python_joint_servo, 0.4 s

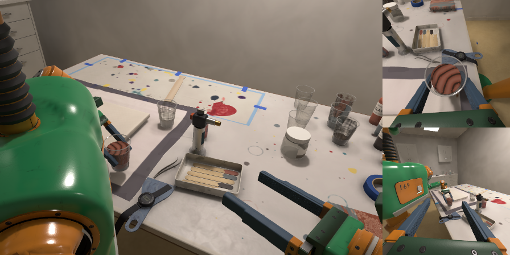R joints 63 48 -58 75 -24 93 -75, 325 -70 1064, -39 92 -7, 91 38 -17, 80. L joints -47 20 68 107 -83 95 -82, 174 330 842, 53 -48 -70, -64 -77 4, 63. Torso joints 773. Camera 137 -286 1355, 31 76 -57, 94 -35 5
right.servo_j([1.095, 0.834, -1.005, 1.302, -0.420, 1.625, -1.303])
right.gripper.move(0.080)
left.servo_j([-0.826, 0.346, 1.194, 1.864, -1.451, 1.661, -1.428])
left.gripper.move(0.063)
torso.move(0.773)

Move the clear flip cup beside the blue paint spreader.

left.servo_j([-0.769, 0.376, 1.069, 2.096, -1.488, 1.612, -1.228])
left.gripper.move(0.061)
